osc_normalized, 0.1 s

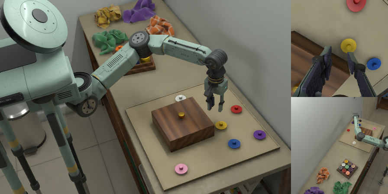R 768 -179 118, 0 0 -100, 59 -81 0, 33. Base. Camera 208 -1309 1290, 17 74 -65, 94 -32 -12

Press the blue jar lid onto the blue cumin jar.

[0.000, 0.000, 0.000, 0.000, 0.000, 0.000, 0.46, 0.009, -0.109, 0.000]
